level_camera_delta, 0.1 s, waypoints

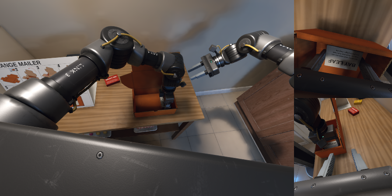R 243 503 439, -80 59 -9, -10 2 100, 46. L 110 640 345, 0 100 -1, 10 -1 -99, 84. Base. Head 8 60. Camera 1475, 0 87 50, 100 0 0

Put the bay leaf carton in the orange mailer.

R500500500 L500517501500500500498 B500500500 E499500
